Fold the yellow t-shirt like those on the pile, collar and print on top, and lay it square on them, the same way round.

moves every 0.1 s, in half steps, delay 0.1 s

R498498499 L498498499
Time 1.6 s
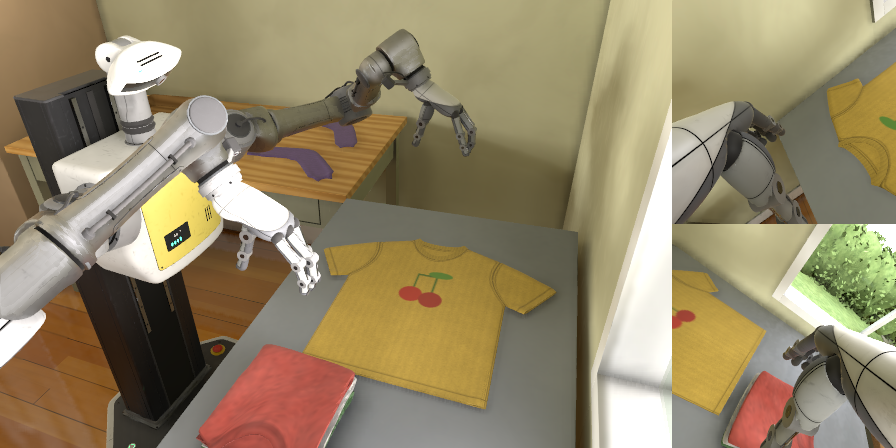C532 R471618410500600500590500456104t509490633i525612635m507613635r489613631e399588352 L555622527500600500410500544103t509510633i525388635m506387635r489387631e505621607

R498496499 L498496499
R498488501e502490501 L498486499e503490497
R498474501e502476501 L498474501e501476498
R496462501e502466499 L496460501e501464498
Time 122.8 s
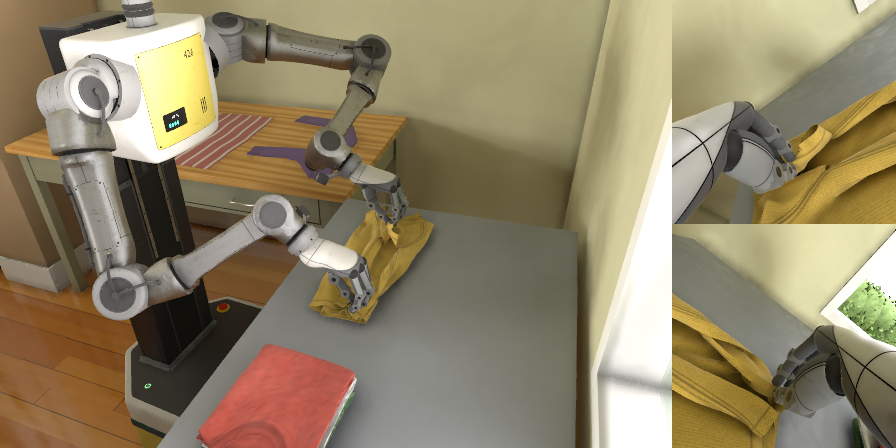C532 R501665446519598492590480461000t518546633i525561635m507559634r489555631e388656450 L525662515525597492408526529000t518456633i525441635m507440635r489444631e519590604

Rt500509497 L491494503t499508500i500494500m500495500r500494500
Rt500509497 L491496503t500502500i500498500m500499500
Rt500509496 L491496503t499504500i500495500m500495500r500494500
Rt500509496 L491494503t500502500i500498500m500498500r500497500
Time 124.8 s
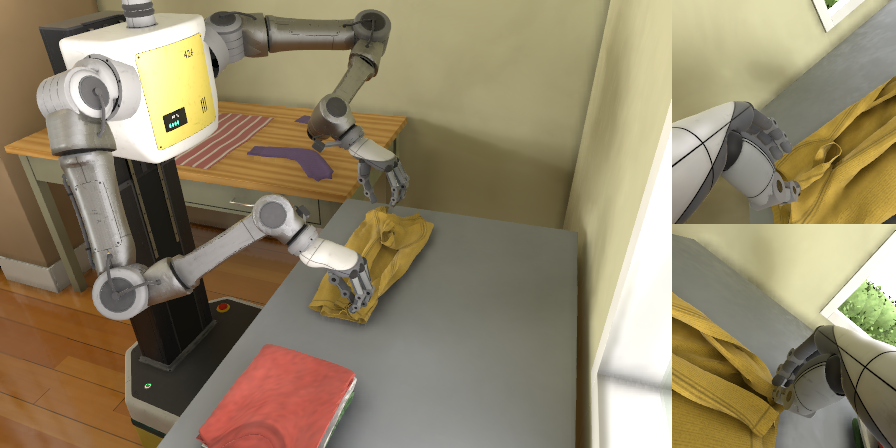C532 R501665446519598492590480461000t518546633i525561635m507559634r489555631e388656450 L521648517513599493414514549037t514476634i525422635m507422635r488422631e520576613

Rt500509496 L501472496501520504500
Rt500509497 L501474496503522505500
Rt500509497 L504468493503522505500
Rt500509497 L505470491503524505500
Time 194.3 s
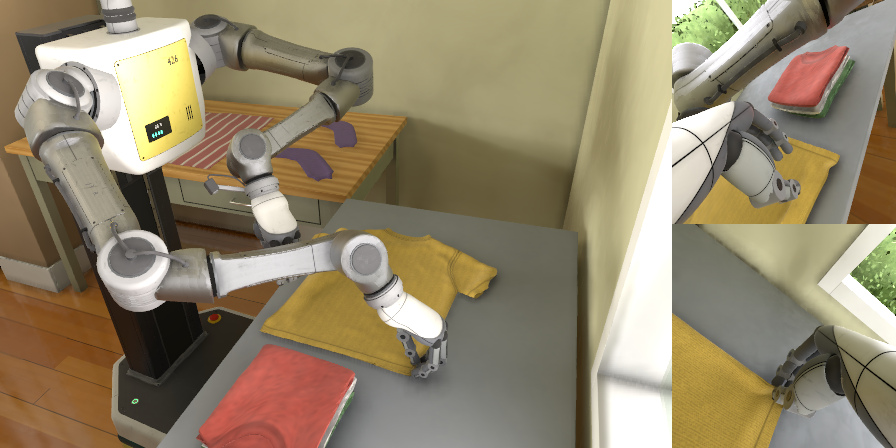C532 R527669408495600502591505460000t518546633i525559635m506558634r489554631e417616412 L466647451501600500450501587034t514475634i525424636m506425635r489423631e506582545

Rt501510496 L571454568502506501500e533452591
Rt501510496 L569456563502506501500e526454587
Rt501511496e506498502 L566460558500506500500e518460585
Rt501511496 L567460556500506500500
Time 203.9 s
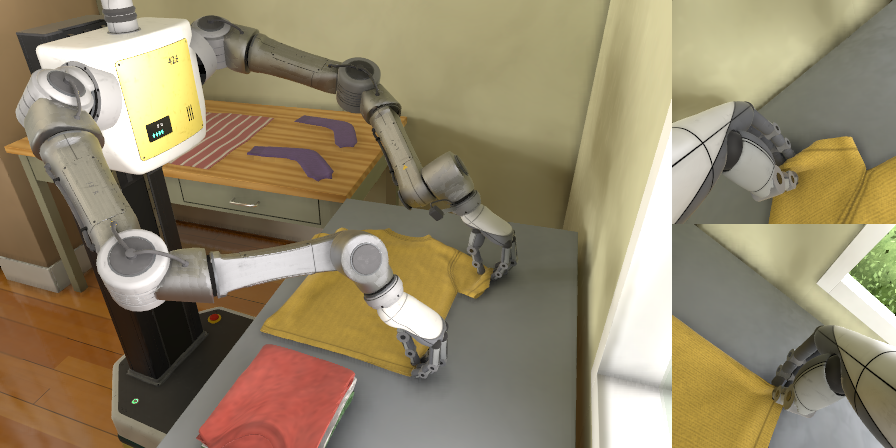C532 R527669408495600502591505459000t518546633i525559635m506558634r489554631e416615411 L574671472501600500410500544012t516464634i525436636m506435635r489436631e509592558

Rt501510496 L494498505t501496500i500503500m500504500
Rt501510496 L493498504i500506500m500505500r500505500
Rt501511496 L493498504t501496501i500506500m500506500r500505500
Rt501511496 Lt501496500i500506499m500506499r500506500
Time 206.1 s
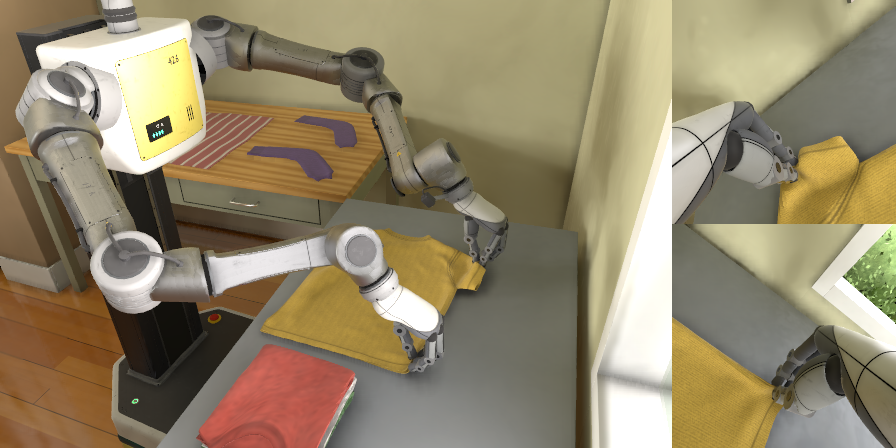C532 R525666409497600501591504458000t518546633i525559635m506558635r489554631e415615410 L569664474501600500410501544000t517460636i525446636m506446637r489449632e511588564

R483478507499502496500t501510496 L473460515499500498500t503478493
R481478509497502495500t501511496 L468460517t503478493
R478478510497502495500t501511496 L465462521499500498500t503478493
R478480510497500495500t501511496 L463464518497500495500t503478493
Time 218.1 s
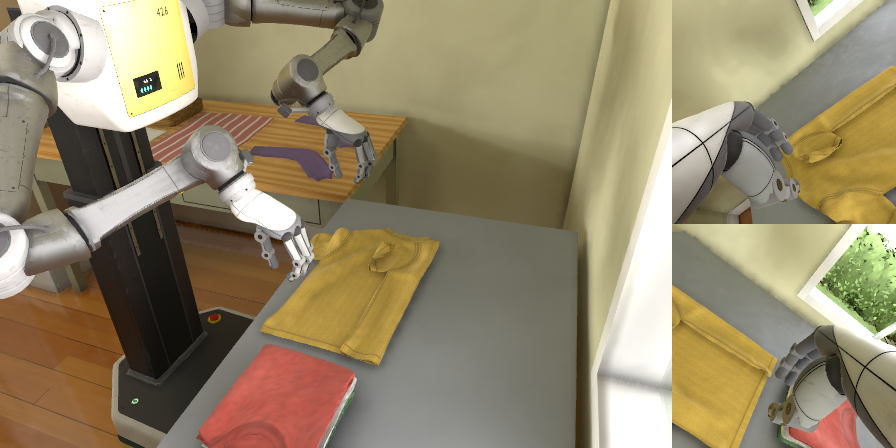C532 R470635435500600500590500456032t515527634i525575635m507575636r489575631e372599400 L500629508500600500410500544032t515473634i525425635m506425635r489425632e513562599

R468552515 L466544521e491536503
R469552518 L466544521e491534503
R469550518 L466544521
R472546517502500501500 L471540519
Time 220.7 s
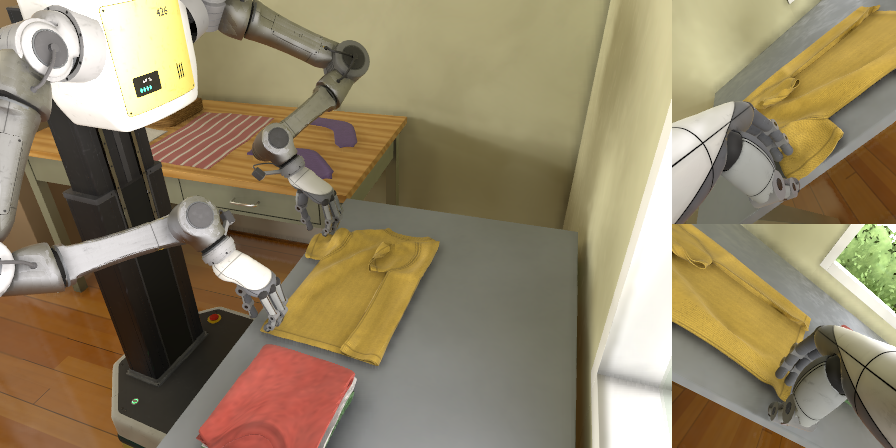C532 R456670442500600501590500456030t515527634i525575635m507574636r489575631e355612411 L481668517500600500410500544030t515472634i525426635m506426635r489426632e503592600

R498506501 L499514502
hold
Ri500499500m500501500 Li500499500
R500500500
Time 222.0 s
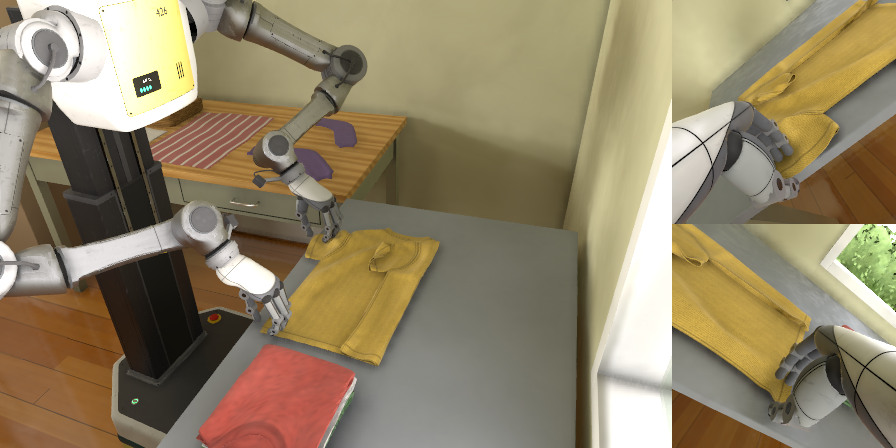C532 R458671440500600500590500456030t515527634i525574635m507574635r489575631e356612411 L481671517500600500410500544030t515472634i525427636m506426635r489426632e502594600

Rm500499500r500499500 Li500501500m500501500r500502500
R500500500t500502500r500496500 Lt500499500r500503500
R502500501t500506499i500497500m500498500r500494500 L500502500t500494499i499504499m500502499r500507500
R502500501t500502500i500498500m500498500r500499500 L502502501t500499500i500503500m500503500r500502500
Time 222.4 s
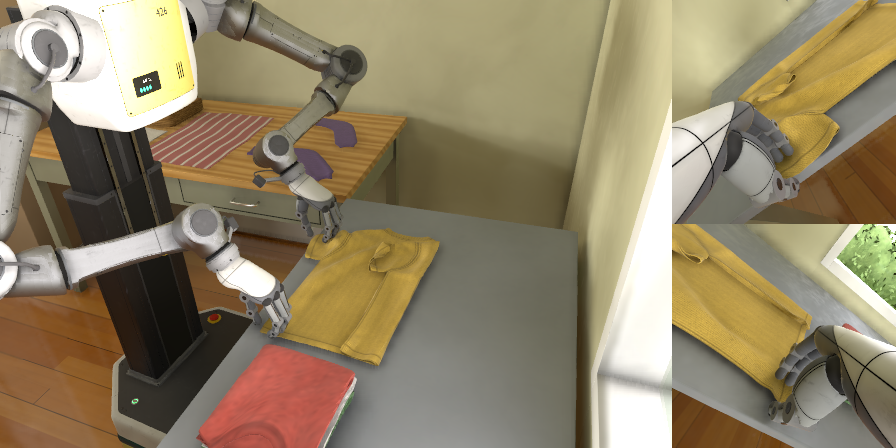C532 R458672440500600500590500456028t515528634i525573635m507573635r489573631e355613411 L481671517500600500410500544029t515472634i525427636m506427635r489428632e502594600

R502500501i501500500m500499500r500498500 L502502501i500501500m500501500r500502500
R502500501t500504499i500498499m500499499r500497500 L502502501t500496500i500503500m500501500r500503500
R502500501t500501500i500499500m500498500r500498500 L502502501t501489498i499506499m500503499
R504500499t500503501i500497501m500496501r500497500 L504502501t501486496i499507498m500504499r500503500
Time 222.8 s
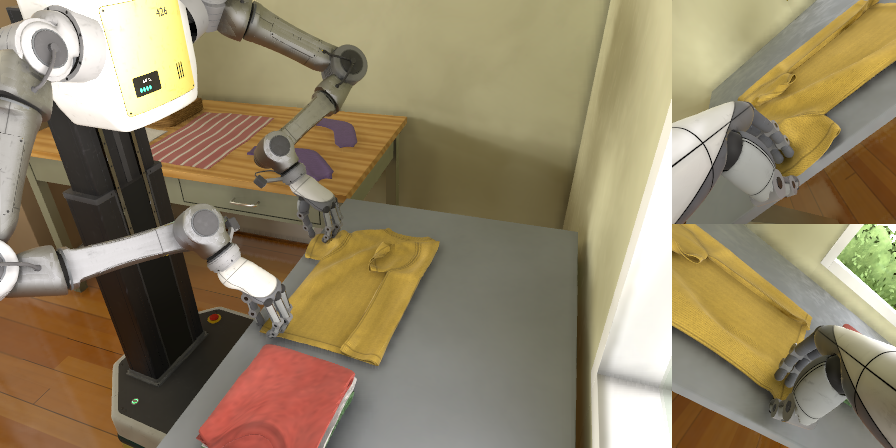C532 R458672440500600500590500456022t516532634i525571635m507571634r489569631e356613411 L482672516500600500410500544022t515468634i525431635m506429635r489432632e502594600

Rt500502501m500497501r500497500 Lt501489497i499507498m500504499r500503500
R502498501t501503500i500497500m500496500r500496500 L502500501t500494498m500503500
R502500501t500503499m500499500r500496500 L502500501t499497500
R502500499t501508498i500496499m500498500r500496500 L502500499t499498500i500502500m500502500r500502500
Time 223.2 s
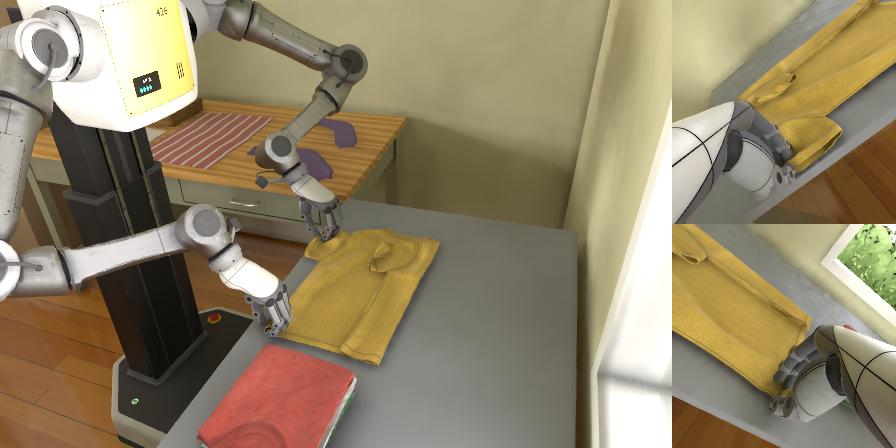C532 R459672440500600500590500456016t516535634i525567635m507567635r489565631e357613411 L482672516500600500410500544003t518456631i524438633m506434634r489436632e502593600

R502500499t501512496i499494498m500497499 L502500499t499498500i500502500
R502500499t501512496i499494498 L502500499t499497499i500503500m500502500r500503500
Rt500509497i499495498m500498499r500499500 L504498501t499497499
R502498501t499504499i500497500 L504498501t499496499m500502500
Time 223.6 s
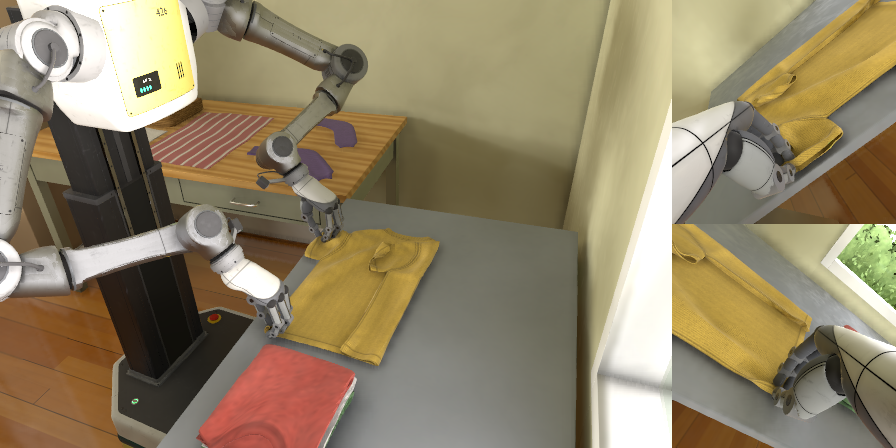C532 R460672439500600500590500456000t518546631i524561633m507564634r489562631e357613411 L483672516500600500410500544001t518456631i524440633m506437634r489438632e502593599

R504498501t499502500 L502500501t499496499i500503499r500501500
Rt499502500i500498500m500499500r500499500e509496497 Lt499496499r500501500
R500498500t499503499i500498499m500498500r500498500 L500500500t499495499i500504499m500501500r500502500
Rt499504499i500497499 Lt500495499
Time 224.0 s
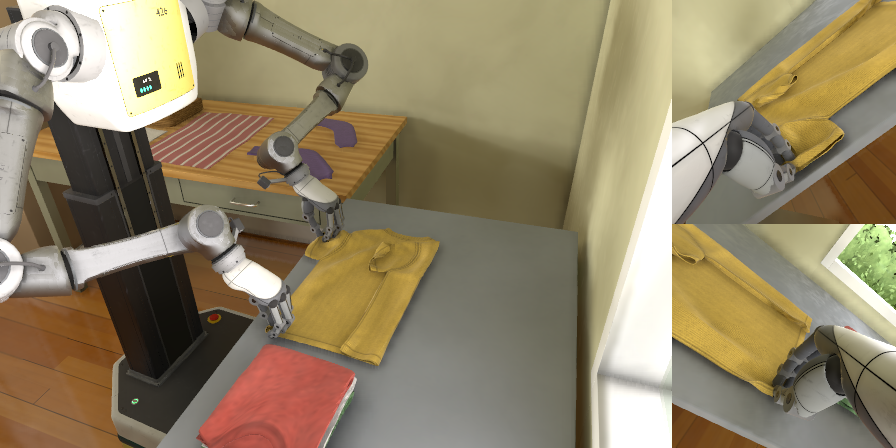C532 R461672439500600500590500456000t518547631i524560634m507563634r489561631e358613411 L484672515500600500410500544000t518455631i524440634m506438634r489440632e502593600

Rt499503499m500498500r500498500 Lt500495498m500501500
Rt499503499 Lt500494498i499505499m500502500r500501500
Rt499503499i499497499m500498500 Lt500494498
Rt499503499r500499500 Lt500494498
Rt499503499 Lt500493498i500505498r500501500
Rt499504499 Lt500493498m500501500
Rt499504499 L498500501t500493498r500501500
R499498502t499504499i500497499 L497498503t500493498m500502500r500501500
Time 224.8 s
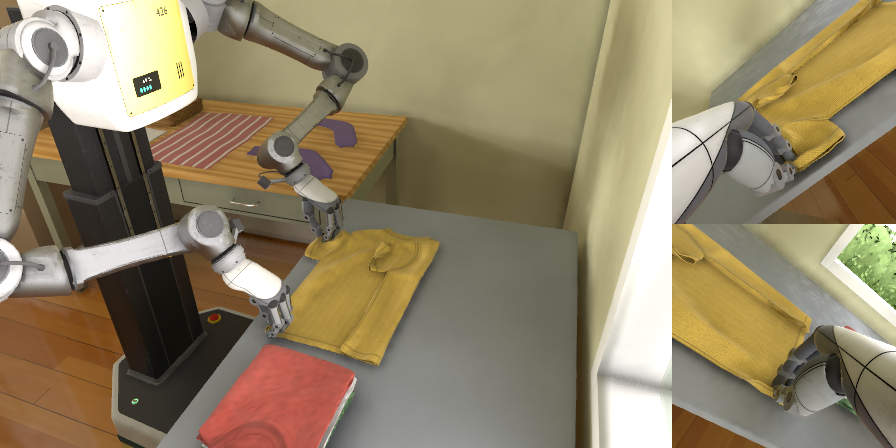C532 R461672439500600500590500456000t519549631i524559633m507560634r489558631e358612411 L484672515500600500410500544000t518455632i525441634m506440634r489442632e502593600

R498496501t499504499i500496499m500499500r500499500 L494494505t500493498e505492497
R497492503t499504499 L492488506t500493497i499506498r500501500
R497490503t500505499m500498500 L488480507t500493497i499507498
R498490501t500505498i499495498r500499500 L486476511t500493497r500501500
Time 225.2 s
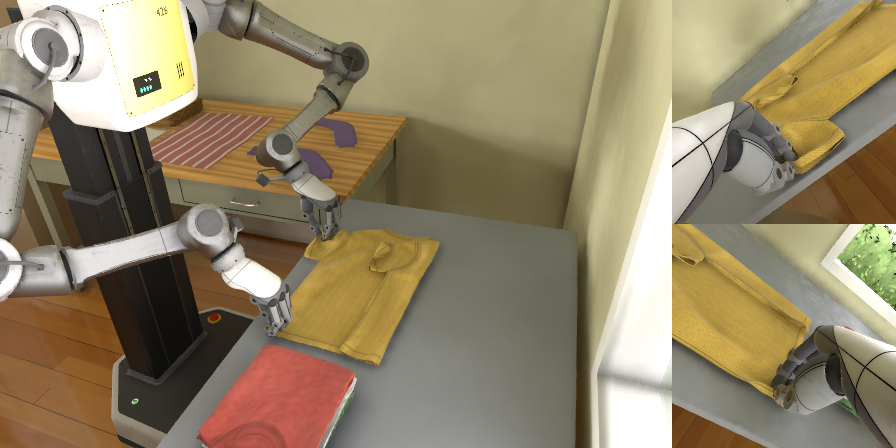C532 R460671439500600500590500456000t518549632i525559634m507559634r489558631e358612410 L483671516500600500410500544000t518454632i525440634m506441634r489443632e503592599

R498488501t500505498i499494499 L484476512t500493497
R498488501t500506497i499494498m500498499r500498500 L481478513t500492497
R498490501t500506498 L479478515t500492497
R498492499t500506498i499494498 L481478515t500492497
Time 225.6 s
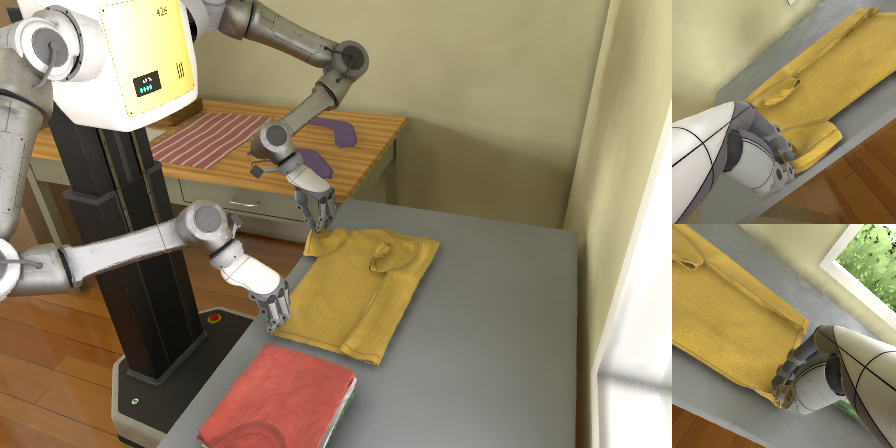C532 R460669439500600500590500456000t518549632i525559635m507558634r489556631e358612410 L479665518500600500410500544000t518455632i525441635m506441634r489444632e503591601

R498490499t500506498 L486478511t500492497
R500490500t499494503i500501501m500501502r500498500 L491476508t500492497e507486498
R500488500t499497503i500497501m500498502r500496500 L501472502t500492497
R502486499499500502500i500496500m500497501r500501500 L509466498501500502500t500492497
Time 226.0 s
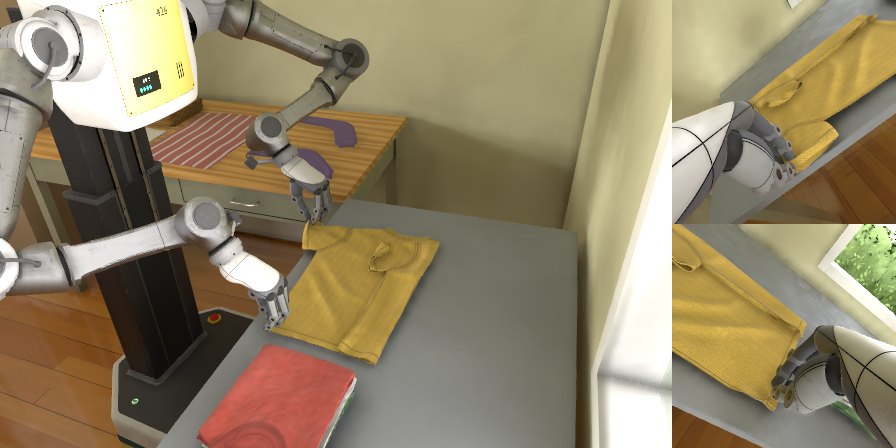C532 R460667439500600500590500456000t518546633i525559635m507558635r489554631e358611409 L477661520500600500410500544000t518455632i525441635m506441634r489444632e503590602

R505486497501500504500t500501500i500498500m500499500r500502500 L516464496t500492497
R509486498t501508497i499495498m500497499 L519462493503500503500t500492497
R504488499501500502500t501512496i499494498m500496499 L514474496501500502500t500492497
Rt502515495i498491497m499495498 Lt500492497
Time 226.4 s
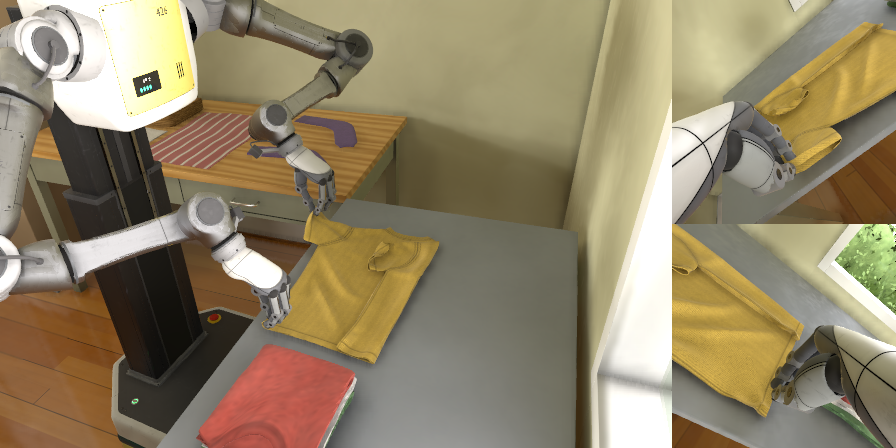C532 R461665438498600501590502456000t518546634i525557636m507556635r489555631e360610408 L481654519498600502410497544000t518455632i525441635m506441634r489444632e506585602

Rt500505498i499496498m500498499 Lt500492497
Rt500502499i499497499m500499499 Lt500492497
Rt500501499i500498499 Lt500492497
Rt501504499i499497500 Lt500492497
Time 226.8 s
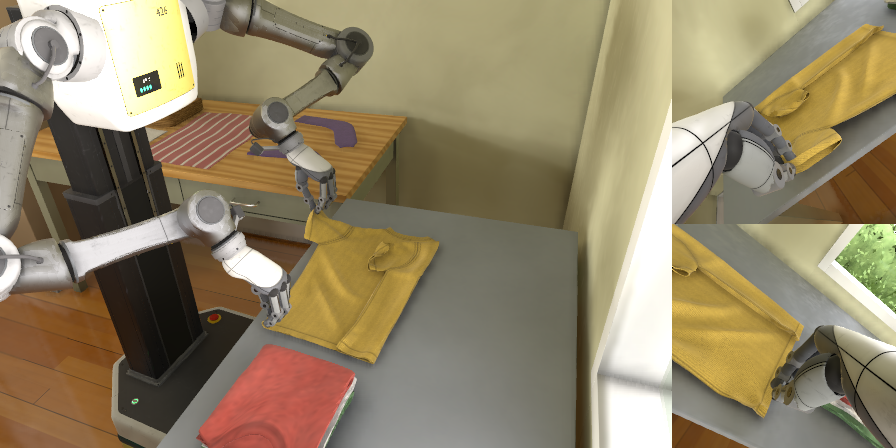C532 R461664438497600501590503456000t518546634i525557636m507555635r489556631e360609408 L481653519497600501410497544000t518455632i525441635m506441634r489444632e506584602

Rt501503499i499498499 Lt500492497
R496498505t500501499i499498499m499500500 Lt500492497
R495498509t499496500i500504500m500504500r500504500 Lt500492497
R492498514499500498500t499494501i500504500m500505501r500505500 Lt500492497
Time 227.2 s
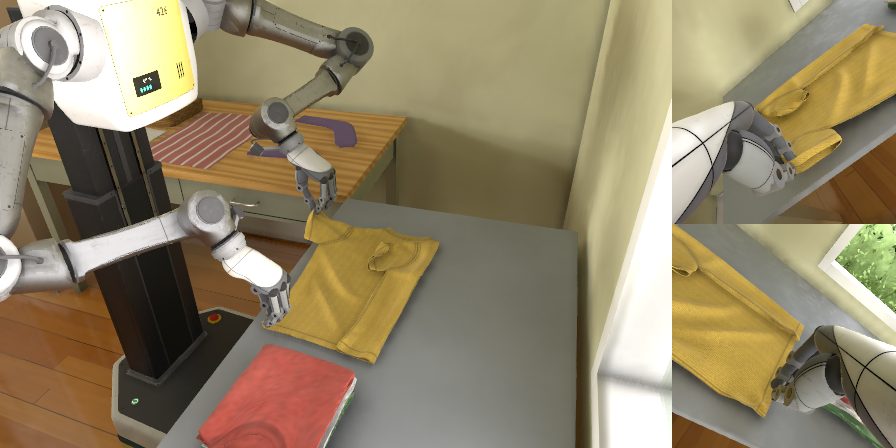C532 R461664438497600501590503456000t518546634i525557636m506555635r489556631e360609408 L481653519497600501410497544000t518455632i525441635m506441634r489444632e506584602

R490500518t499496501i500502500 L498500499t500492497
R488500519499500498500t500497500i500502500m500503500 Lt500492497
R491500516499500498500t500498500i500502500m500503500r500503500 L499500498t500492497
R492500514499500498500t500497500i500503500m500503500 Lt500492497
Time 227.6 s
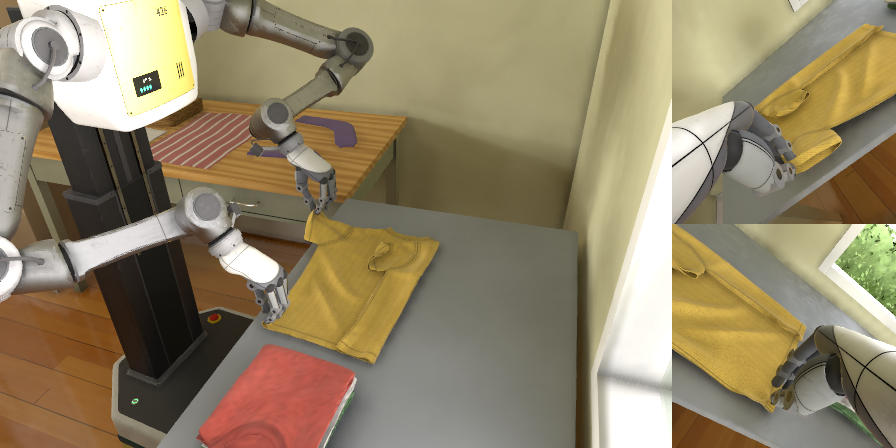C532 R460665441499600501590501456003t517541635i525560636m506560636r489560631e359611409 L481653519497600501410497544000t518455632i525441635m506441634r489444632e506584602

R494506513i500502500m500502500 L499502498t500492497
R495512511t499495500i500504500m500505500r500505500 Lt500492497
R496518507t499493500i500507500m500507500r500508500 Lt500492497
R496520505t499491500i500510500m500510500r500510500 L500500500t500492497
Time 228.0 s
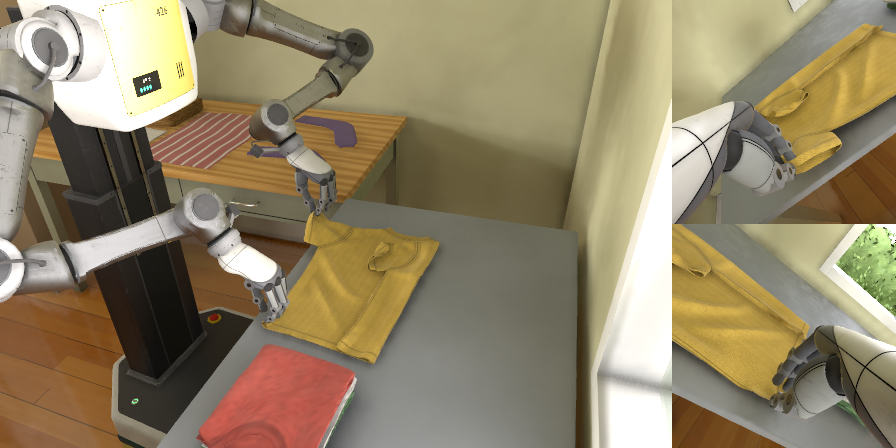C532 R459666444500600500590500456012t516536635i525564636m506565635r489565631e358613411 L481654518497600501410497544000t518455632i525441635m506441634r489444632e506585601

R497522503t499492500i500509500m500509500r500509500 L498500499t500492497
R499522502 L498500499t500492497
R499516502 L498500499t500492497
R499510502 Lt500492497
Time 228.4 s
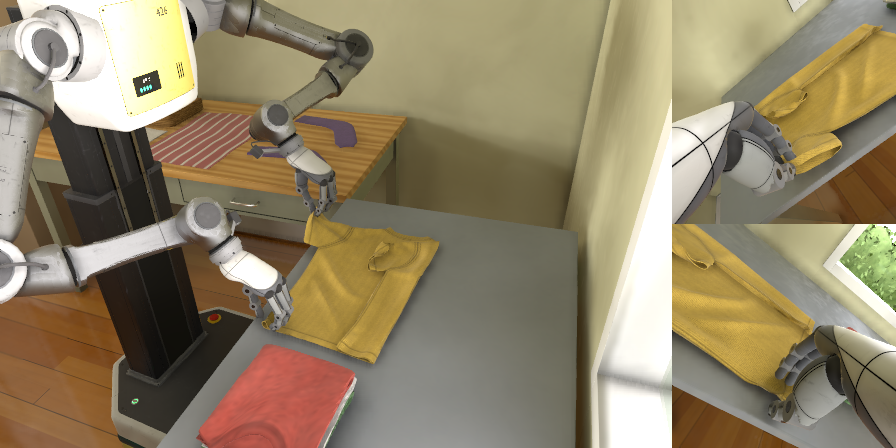C532 R459671444500600500590500456030t515528635i525574636m507575636r489575631e357615413 L481654518497600501410497544000t518455632i525441635m506441634r489444632e506585601

R498504501 Lt500492497
Lt500492497
Lt500492497
Ri500501500 Lt500492497
Rt500501499i500499500m500499500r500498500 Lt500492497
Lt500492497
R500502500t500502500i501500500r500499500 Lt500492497
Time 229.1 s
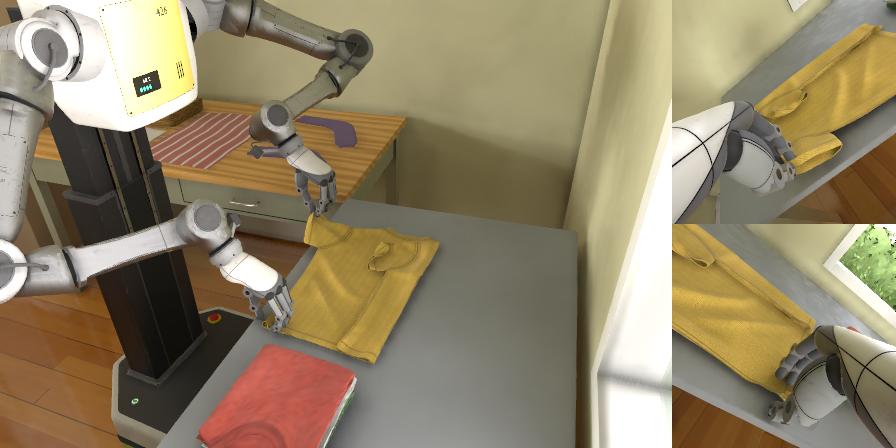C532 R459672444500600500590500456030t515528634i525574635m506574635r489575631e357615414 L481654518497600501410497544000t518455632i525441635m506441634r489444632e506585601

R502502501t500502500i500497500m500497500r500497500 Lt500492497
R502502499t500503500i500498500m500499500r500495500 Lt500492497
Rt501508498i499496499m500498500r500494500 Lt500492497
R500502500t500502500i500499500r500498500 Lt500492497
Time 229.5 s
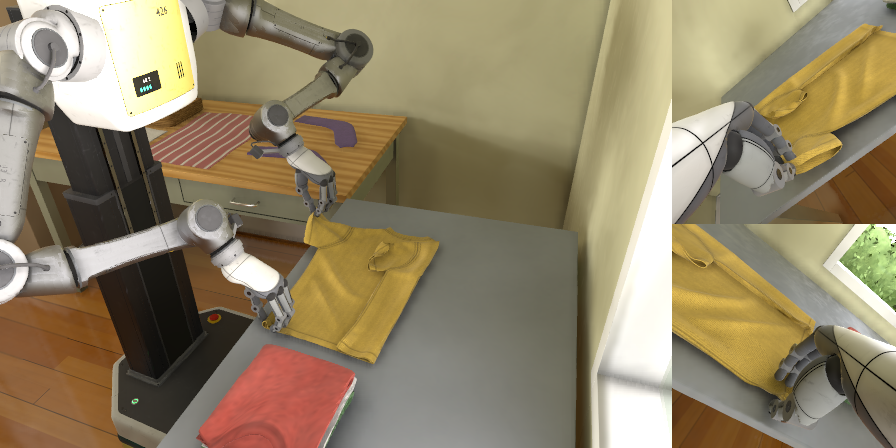C532 R459672444500600500590500456025t515530634i525571635m506572635r489572631e358615414 L481654518497600501410497544000t518455632i525441635m506441634r489444632e506585601

R502502501t500502501i500497501m500496501r500498500 Lt500492497
R502502499t500500501 Lt500492497
Rt500503501i500497501m500496501r500497500 Lt500492497
R500502500t500504499i500499500m500499500r500496500 Lt500492497
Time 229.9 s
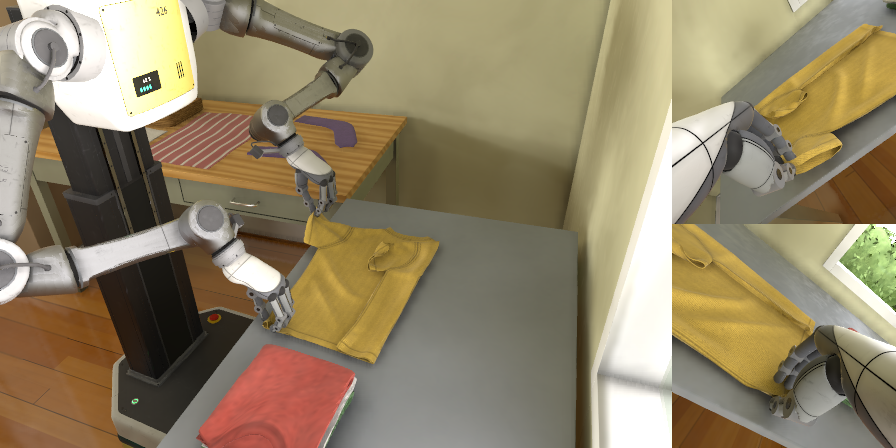C532 R460672443500600500590500456017t516534634i525567635m506568635r489568631e358615413 L481654518497600501410497544000t518455632i525441635m506441634r489444632e506585601

R502502501t501510497i500495498m500497499r500494500 Lt500492497
R502504499t502516495i499491497m500495498r500495500 Lt500492497
R502502499t501515495i499491497 Lt500492497
Rt500510496 Lt500492497
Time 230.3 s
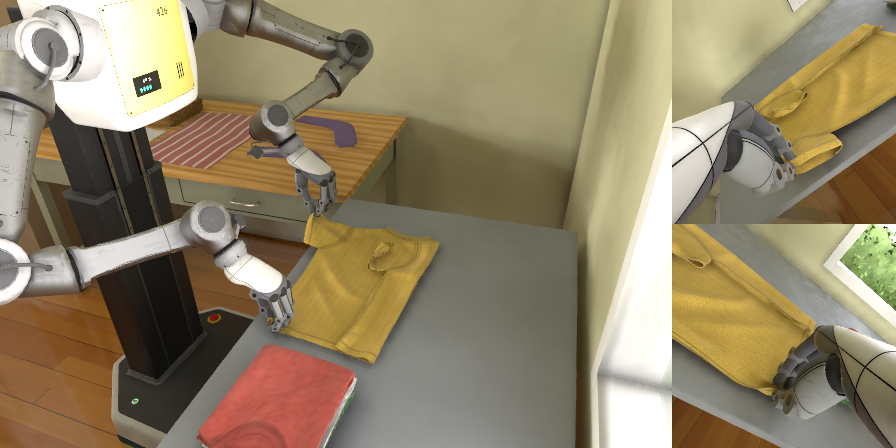C532 R461672443500600500590500456001t518545632i524561634m506563634r489562631e359615413 L481654518497600501410497544000t518455632i525441635m506441634r489444632e506585601

R502500501t500508497r500499500 Lt500492497
R502500499t500508497 Lt500492497
Rt500508498 Lt500492497
R500500500t500508497m500498500 Lt500492497
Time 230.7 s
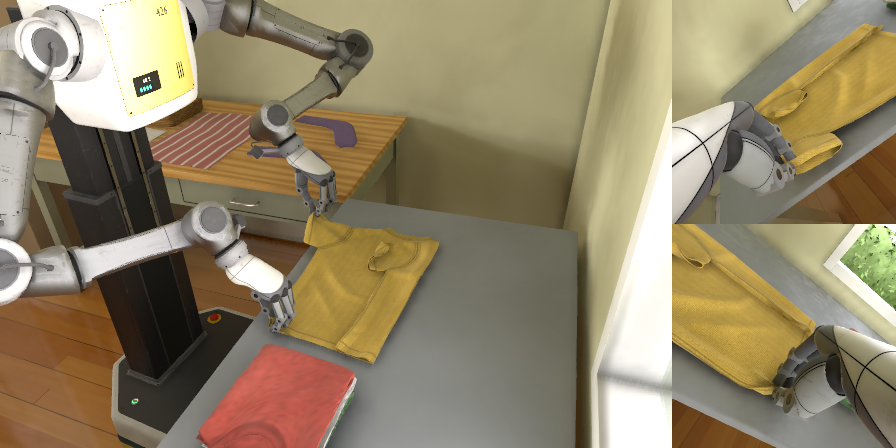C532 R461672443500600500590500456000t518545632i524561634m506563634r489561631e359615413 L481654518497600501410497544000t518455632i525441635m506441634r489444632e506585601

Rt500508497i499495499r500499500 Lt500492497
Rt500509497i499494499m500497500 Lt500492497
Rt500509497 Lt500492497
Rt500510496i500494498m500497499r500499500 Lt500492497
Rt500511496i500493498m500497499r500498500 Lt500492497
Rt500511496 Lt500492497
Rt500511496 Lt500492497
Rt501511496m500497499 Lt500492497
Rt501511496 Lt500492497
Rt501511496 Lt500492497
R499498502t501511496m500496499e506496495 Lt500492497
R500494500t501511496e507492492 L500498500t500492497
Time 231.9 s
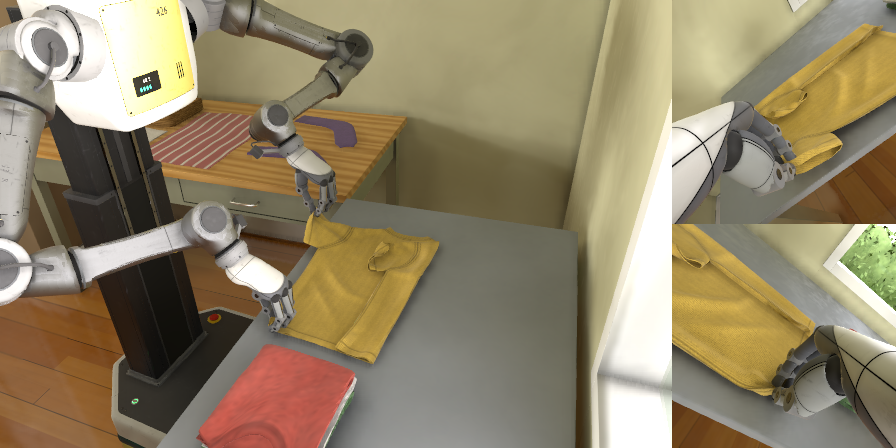C532 R461672443500600500590500456000t518545632i525559635m507561634r489558631e359615413 L481654518497600501410497544000t518455632i525441635m506441634r489444632e506585601

R500488500t501511496r500499500 L500496500t500492497
R501480498501500502500t501511496i498492497 L501492498499500502500t500492497
R503474497t501511496 L503488497501500502500t500492497
R506474495501500502500t501511496 L507486496t500492497
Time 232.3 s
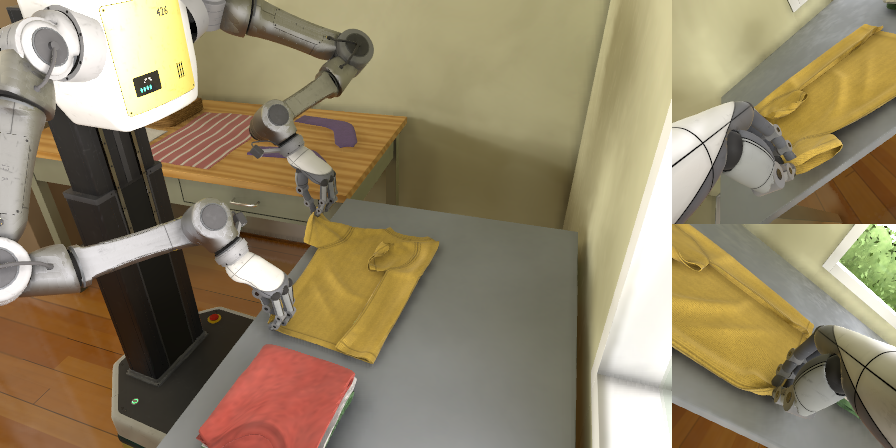C532 R462670442499600500590501456000t518546632i525560635m507560635r489557631e360614412 L481654517497600501410497544000t518455632i525441635m506441634r489444632e506584601

R506476495501500502500t501511496 L508486494501500502500t500492497
R506478494501500504500t501512496 L510484495t500492497
R507480496503500505500t501512496 L512480493501500502500t500492497
R509480497503500505500t501512496m499496499r500499500 L519474491501500502500t500492497
